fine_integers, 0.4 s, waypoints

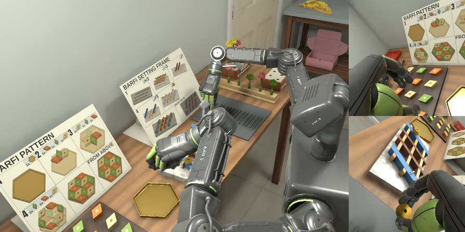R 430 -429 104, -1 0 -100, 19 98 -1, 19, tips 14 28 125, 23 61 125, 7 64 125, -10 43 56, -22 42 51. L 440 133 270, 29 0 -96, -88 -39 -27, 36, tips 15 -21 124, 23 -73 125, 6 -73 125, -10 -40 66, -21 -39 60. Base. Camera 158 746 932, 29 -75 -59, -95 -32 -7
42969,-42901,10410,-2966,-31220,84,1907,1428,2825,12451,2344,6109,12542,666,6354,12522,-992,4280,5599,-2186,4207,5076,43974,13270,26972,-24700,16304,-3723,3648,1534,-2122,12427,2349,-7273,12542,612,-7268,12501,-979,-4017,6615,-2121,-3890,5986,0,0,0

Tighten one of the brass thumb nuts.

44418,-37123,10370,3198,-31225,20,411,1565,4192,12098,2238,5499,12346,617,5733,12313,-1004,4303,5591,-2151,4208,5066,44047,-2003,21326,-27845,13842,-1888,3657,1546,-2113,12428,2410,-7269,12558,610,-7264,12512,-1032,-4019,6594,-2057,-3888,5917,-2,-2,-3
